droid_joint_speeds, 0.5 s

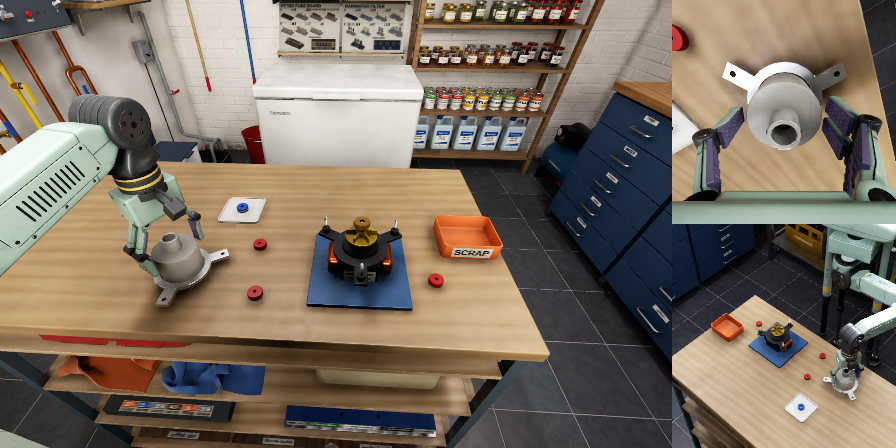R joints -72 102 77 96 77 101 108, 699 197 65, 0 0 -100, -71 70 0, 93. Torso joints 595. Base. Camera 239 -17 474, 75 -16 -65, -21 -98 0

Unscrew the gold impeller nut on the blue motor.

[0.05, 0.28, -0.09, -0.10, -0.28, 0.07, 0.12, 0.23, -0.002, 0.000, 0.000, 0.000]
